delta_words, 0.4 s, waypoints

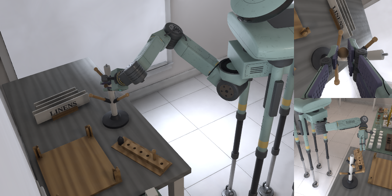R -236 787 1180, -59 58 55, -1 -69 72, 17. Base. Camera 1101, -4 59 81, 100 7 0

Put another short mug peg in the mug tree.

R left 16 up 2 away 39 tipaway 6 ccw 1 tipright 1 close 3 B500500500
